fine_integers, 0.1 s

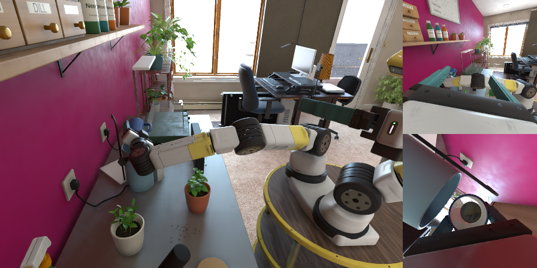R 836 -198 262, 30 -95 -2, 71 21 67, 74. L 346 292 541, 42 -90 -10, -88 -37 -29, 110. Camera 607 688 694, -5 -89 -46, -100 5 3
83559,-19788,26212,13493,8669,-4109,7429,34581,29159,54129,15054,-13070,16420,11000

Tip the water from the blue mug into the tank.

83536,-19879,26270,13800,8806,-4009,6452,34579,29174,54126,15054,-13086,16425,11000
